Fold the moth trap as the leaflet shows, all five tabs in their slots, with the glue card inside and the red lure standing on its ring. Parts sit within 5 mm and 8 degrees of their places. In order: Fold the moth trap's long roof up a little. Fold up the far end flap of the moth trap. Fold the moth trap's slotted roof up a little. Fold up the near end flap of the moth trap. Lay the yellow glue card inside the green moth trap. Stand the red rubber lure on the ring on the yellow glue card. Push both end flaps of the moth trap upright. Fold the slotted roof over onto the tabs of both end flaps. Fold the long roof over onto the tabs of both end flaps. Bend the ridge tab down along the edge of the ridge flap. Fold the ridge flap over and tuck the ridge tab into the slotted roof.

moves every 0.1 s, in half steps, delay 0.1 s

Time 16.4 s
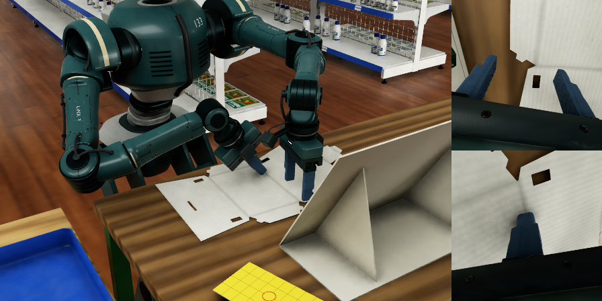C527 R522668552553580527571441538000e424643513 L535659511498600503460497591074e545605583

L483544496
L498530499
L501510498500500500500
L503502499
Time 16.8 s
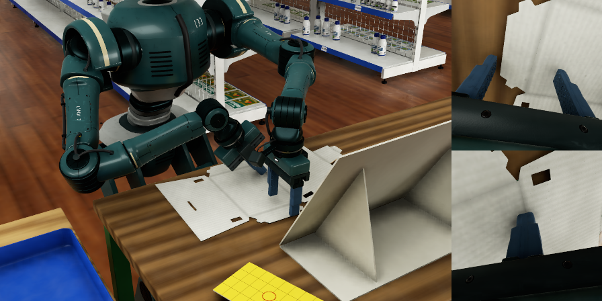C527 R522668552553580527571441538000e424643513 L531666510498600503454496589074e544608582

hold
hold
L503510499
L503516499
L504520501
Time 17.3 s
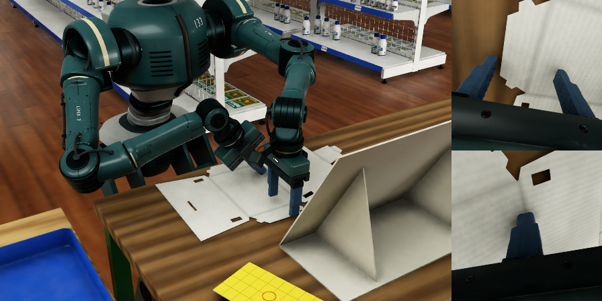C527 R522668552553580527571441538000e424643513 L531667510498600503454496589074e544608582

L504518501
L503512499
hold
hold
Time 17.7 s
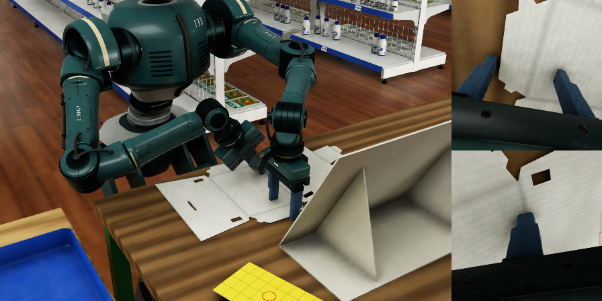C527 R522668552553580527571441538000e424643513 L532669510498600502454497589074e544609583

L501508503
L499508504
L497508508
L496506509
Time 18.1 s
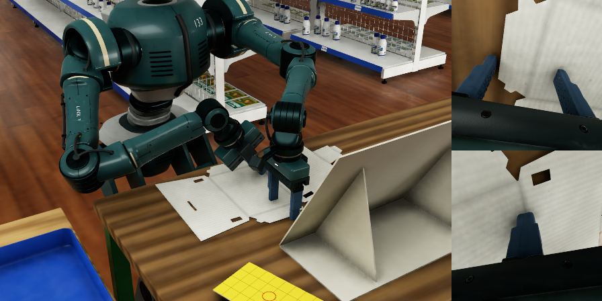C527 R522668552553580527571441538000e424643513 L531669510499600502454498589075e546609583

L497500508
L499496504
L503496499
L505500493
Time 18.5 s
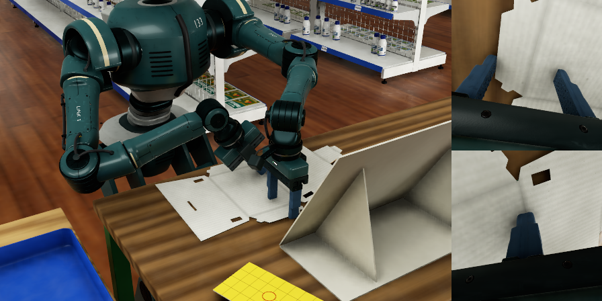C527 R522668552553580527571441538000e424643513 L531668511499600502454498589075e546609584

L503506492
L502512497
L502510501
L501508506
